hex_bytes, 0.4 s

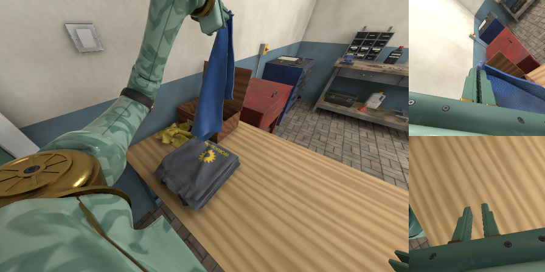R 401 372 45, -15 86 48, 87 -12 48, 18. L 55 -16 520, 48 18 86, 27 90 -35, 4. Base. Head 42 40. Camera 1391, 0 64 77, 100 0 0

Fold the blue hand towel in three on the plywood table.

9B8896810852A289F7CACB9E9B97A96E0926797FA0800800800800800
